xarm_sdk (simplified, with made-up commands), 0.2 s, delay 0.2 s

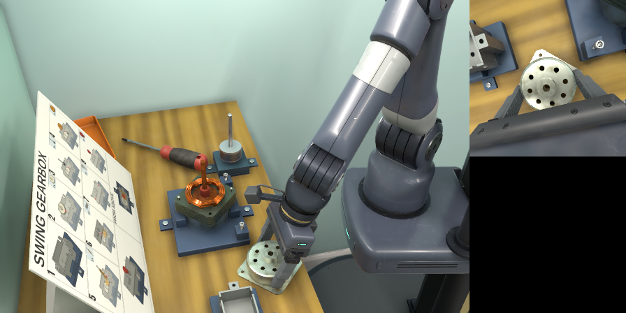R 362 254 22, 33 6 -94, 22 -98 1, 89. Base. Camera 417 885 791, 1 -77 -63, -100 0 -1
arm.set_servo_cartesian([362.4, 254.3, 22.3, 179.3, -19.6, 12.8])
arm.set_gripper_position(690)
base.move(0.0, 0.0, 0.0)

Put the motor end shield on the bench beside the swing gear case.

arm.set_servo_cartesian([361.9, 254.9, 23.3, 179.3, -19.6, 12.9])
arm.set_gripper_position(795)
base.move(-0.1, 0.1, 0.0)
